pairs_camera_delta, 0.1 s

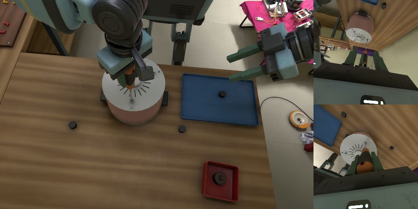R -71 -69 513, -6 40 91, -72 62 -32, 33. L 188 -90 496, -75 23 62, -5 91 -40, 46. Base. Camera 730, 7 -40 -92

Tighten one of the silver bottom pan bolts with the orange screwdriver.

R: position x=+0 y=+0 z=+3 rotation rx=-1.4 ry=+11.0 rz=+25.4 grip=-33 | L: position x=+0 y=+0 z=+0 rotation rx=+0.0 ry=+0.0 rz=+0.1 | base forward=+0 left=+0 turn_left=+0.0
